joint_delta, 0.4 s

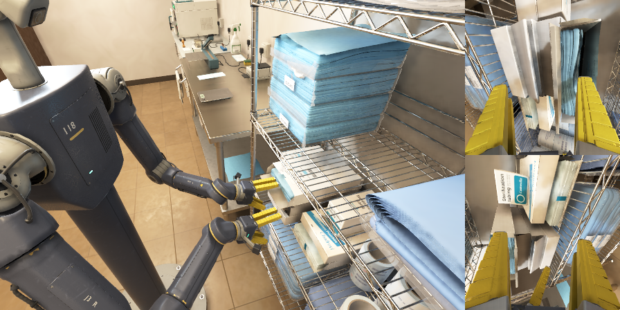R joints 28 20 -69 96 -12 -53 -8, 604 37 773, 84 38 -39, -35 -16 -92, 110. L joints 6 10 -30 103 -23 -70 -12, 614 186 789, 88 26 -39, 37 10 92, 110. Camera 489 -506 1547, -3 79 -61, 100 1 -4

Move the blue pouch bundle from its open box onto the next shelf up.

R502498500496500502500500 L551503509441525526494500
